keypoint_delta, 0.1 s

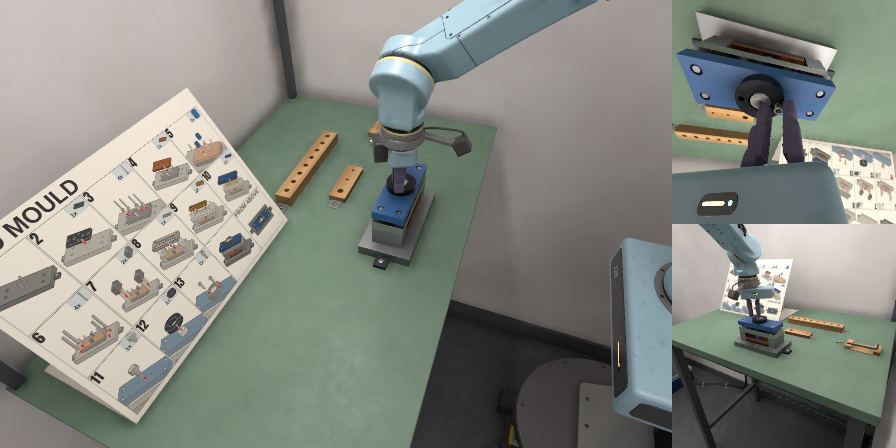R 78 447 526, 0 100 0, 4 0 -100, 14. Camera 570, -5 71 70, 100 6 0

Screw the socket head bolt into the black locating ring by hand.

R504500501484500495515500504
